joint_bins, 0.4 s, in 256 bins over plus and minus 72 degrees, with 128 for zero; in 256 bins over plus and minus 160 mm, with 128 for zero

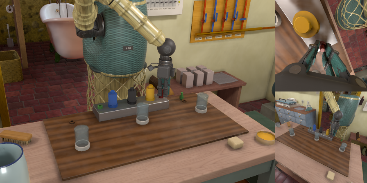R joints 130 10 45 113 -56 -48 22, 620 60 89, 0 1 -100, -77 63 0, 20. Torso joints 624. Camera 1878 -522 731, -85 30 -42, 32 95 3

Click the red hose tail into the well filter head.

128 128 128 128 128 128 128 75 128
